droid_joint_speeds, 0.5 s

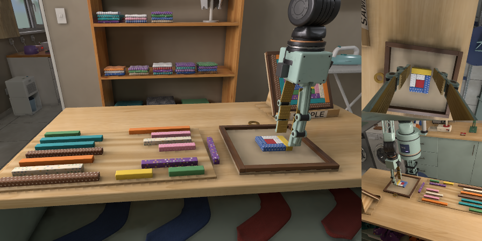R joints -15 45 113 0 21 -72, 715 184 54, 1 0 -100, -100 4 -1, 76. Torso joints 223. Base. Camera 105 560 371, 91 -7 -40, -8 -100 0

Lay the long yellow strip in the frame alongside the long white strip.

[-0.29, -0.05, -0.05, 0.00, 0.11, 0.95, 0.44, 0.000, 0.000, 0.000, 0.000]
